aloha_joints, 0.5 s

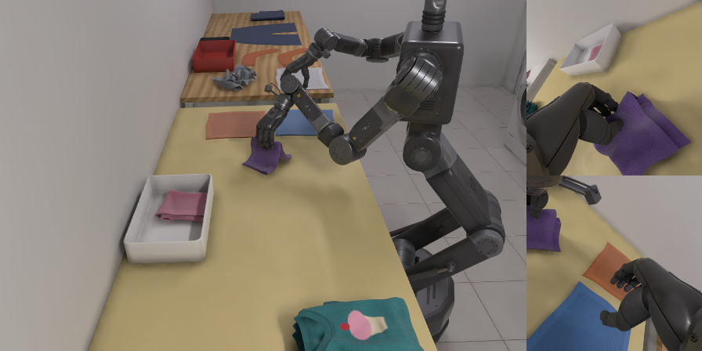R joints 52 52 -47 118 53 -72 29, 478 -182 183, 8 4 -100, 90 43 9, 51, tips 15 14 124, 21 79 126, 4 80 125, -12 80 122, -28 82 109. L joints 33 -8 -27 90 -38 -115 72, 500 120 83, 3 6 -100, -47 -88 -6, 4, tips 19 -41 122, 24 -61 126, 3 -58 125, -12 -55 122, -28 -55 110. Torso joints 303. Base. Camera 32 1433 823, 29 -80 -53, -94 -33 -3
[0.571, -0.147, -0.478, 1.564, -0.655, -2.011, 1.249, 0.04, 0.019, -0.041, 0.122, 0.024, -0.061, 0.126, 0.003, -0.058, 0.125, -0.012, -0.055, 0.122, -0.028, -0.055, 0.110, 0.908, 0.903, -0.821, 2.068, 0.928, -1.255, 0.502, 0.53, 0.015, 0.014, 0.124, 0.021, 0.079, 0.126, 0.004, 0.080, 0.125, -0.012, 0.080, 0.122, -0.028, 0.082, 0.109, 0.303, 0.000, 0.000, 0.000]

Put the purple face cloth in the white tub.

[0.574, -0.159, -0.469, 1.605, -0.692, -2.011, 1.181, 0.00, 0.020, -0.071, 0.106, 0.020, -0.037, 0.116, 0.004, -0.047, 0.120, -0.013, -0.051, 0.121, -0.028, -0.053, 0.110, 0.907, 0.904, -0.821, 2.068, 0.928, -1.254, 0.502, 0.53, 0.015, 0.014, 0.124, 0.021, 0.079, 0.126, 0.004, 0.080, 0.125, -0.012, 0.080, 0.122, -0.028, 0.081, 0.109, 0.303, 0.000, 0.000, 0.000]
